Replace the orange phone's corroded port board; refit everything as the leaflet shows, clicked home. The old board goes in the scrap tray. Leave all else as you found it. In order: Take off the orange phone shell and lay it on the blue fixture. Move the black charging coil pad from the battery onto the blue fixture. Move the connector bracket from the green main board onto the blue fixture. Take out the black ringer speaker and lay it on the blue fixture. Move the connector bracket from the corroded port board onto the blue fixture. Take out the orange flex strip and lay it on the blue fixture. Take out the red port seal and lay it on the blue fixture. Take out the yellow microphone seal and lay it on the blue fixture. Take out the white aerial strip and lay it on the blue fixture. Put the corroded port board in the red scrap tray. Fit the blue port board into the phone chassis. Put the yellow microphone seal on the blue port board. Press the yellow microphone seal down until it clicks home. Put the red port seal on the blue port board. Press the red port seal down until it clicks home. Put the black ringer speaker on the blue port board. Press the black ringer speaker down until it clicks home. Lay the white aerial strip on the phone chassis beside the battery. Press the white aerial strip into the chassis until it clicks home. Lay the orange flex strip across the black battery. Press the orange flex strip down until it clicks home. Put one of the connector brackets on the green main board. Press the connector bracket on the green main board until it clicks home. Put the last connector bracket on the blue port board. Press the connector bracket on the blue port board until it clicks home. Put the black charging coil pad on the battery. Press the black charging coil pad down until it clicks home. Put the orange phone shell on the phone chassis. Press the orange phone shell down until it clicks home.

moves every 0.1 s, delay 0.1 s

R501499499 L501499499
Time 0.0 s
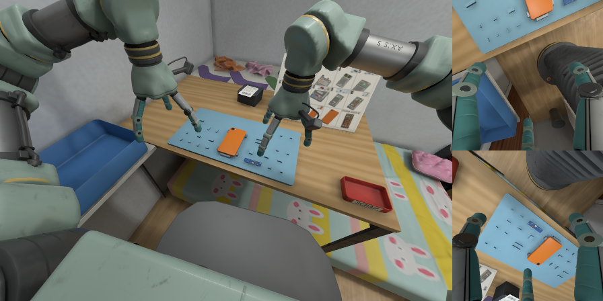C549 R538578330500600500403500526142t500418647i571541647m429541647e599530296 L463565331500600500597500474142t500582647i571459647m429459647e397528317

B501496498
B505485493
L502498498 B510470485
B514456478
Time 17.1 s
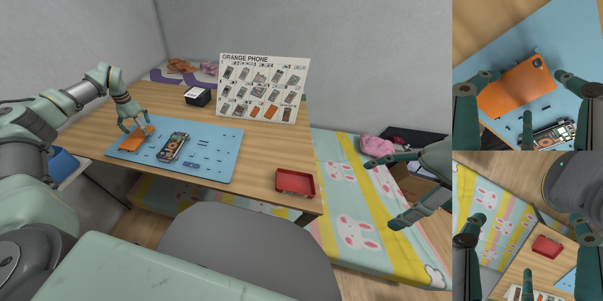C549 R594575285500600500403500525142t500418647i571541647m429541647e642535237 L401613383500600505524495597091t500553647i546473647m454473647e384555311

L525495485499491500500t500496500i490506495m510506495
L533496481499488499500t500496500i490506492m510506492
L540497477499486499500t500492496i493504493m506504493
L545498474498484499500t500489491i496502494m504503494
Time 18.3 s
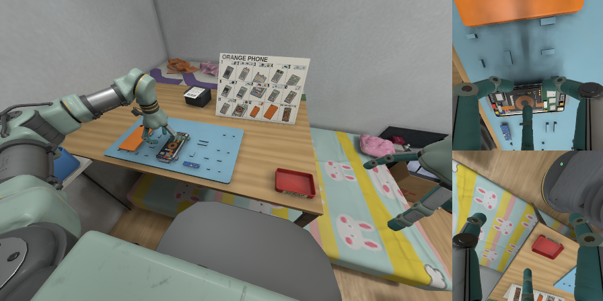C549 R594575285500600500403500525142t500418647i571541647m429541647e642535237 L436613364500600501479499598045t500533637i525485633m475485633e387559314

L517503490i504498501m496498501
L512503493500496500500t500500499
L507502495
L504501497500498500500
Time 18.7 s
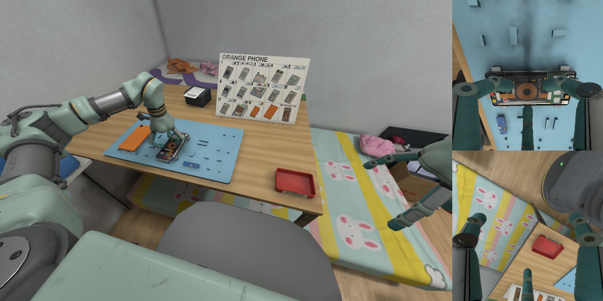C549 R594575285500600500403500525142t500418647i571541647m429541647e642535237 L441614361500600500474500596051t500534635i529483634m471483635e388560315

hold
hold
hold
hold
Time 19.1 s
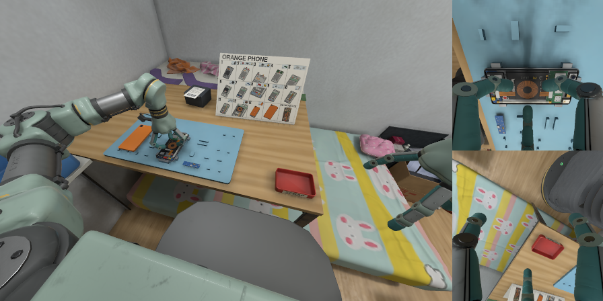C549 R594575285500600500403500525142t500418647i571541647m429541647e642535237 L441615361500600500473500596051t500534635i529483634m471483634e388560315

L499503499
L499507499
L499509499
L499508499
L499505499
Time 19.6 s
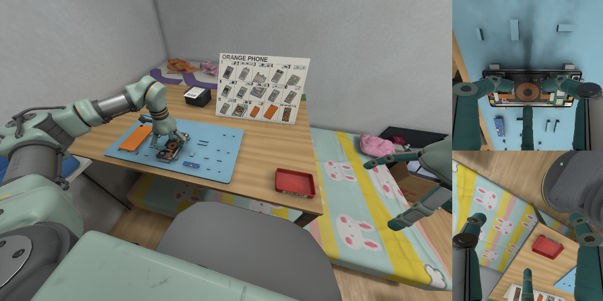C549 R594575285500600500403500525142t500418647i571541647m429541647e642535237 L441617361500600500473500596051t500534635i529483634m471483634e388562315

L499503499
L500502499
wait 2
Lt500496498i496502498m504502498
Lt500495498
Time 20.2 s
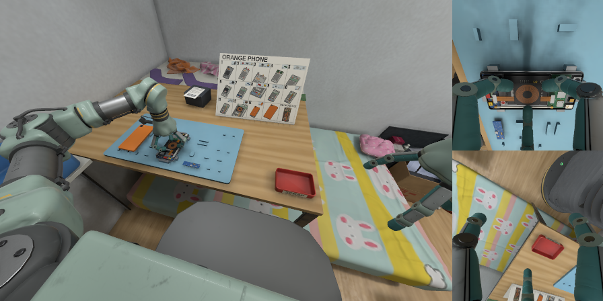C549 R594575285500600500403500525142t500418647i571541647m429541647e642535237 L441618361500600501473499596051t500533634i529483634m471483634e388562315

Li496502499
Lt500502501i500501500m499500500
Lt500500501i497502499m502501499
Lt500498500i495503498m504502498
Lt500497498m505503497
hold
Lt500497498i495503498
hold
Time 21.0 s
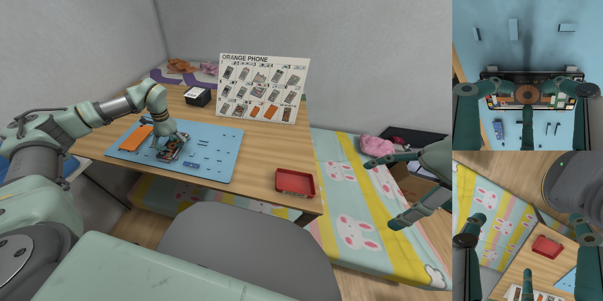C549 R594575285500600500403500525142t500418647i571541647m429541647e642535237 L441618361499600500473500596045t500531632i527485632m475486632e388562315

hold
L500498499
L500496499
L500494499
L501491500
L506489504
L514491508
L527493517
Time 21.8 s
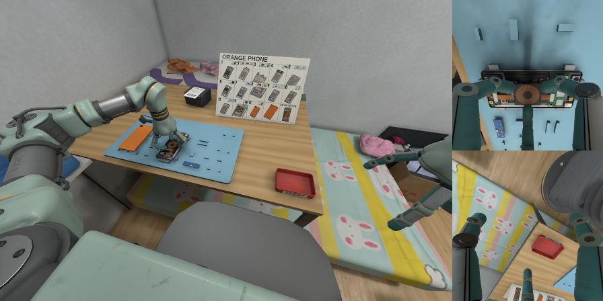C549 R594575285500600500403500525142t500418647i571541647m429541647e642535237 L442616362500600500473500596045t500531632i527484633m475486632e389561316

L539496525
L552499534
L560501539
L560504538
